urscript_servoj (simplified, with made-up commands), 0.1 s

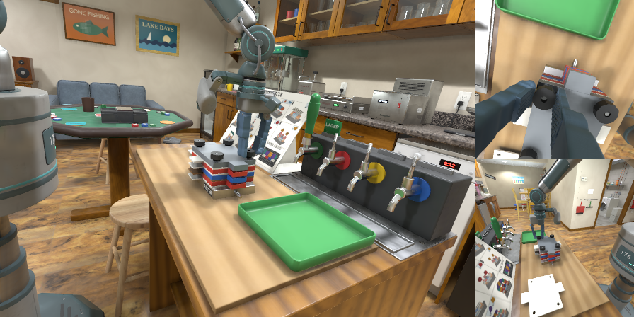R joints 31 52 82 1 46 -116, 584 -328 121, 0 1 -100, -100 9 0, 28. Torso joints 258. Camera 228 -828 295, 53 79 -30, 84 -53 10
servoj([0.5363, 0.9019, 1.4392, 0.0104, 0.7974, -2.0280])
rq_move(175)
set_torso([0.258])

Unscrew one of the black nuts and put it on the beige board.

servoj([0.5422, 0.9052, 1.4308, 0.0036, 0.7959, -2.5438])
rq_move(251)
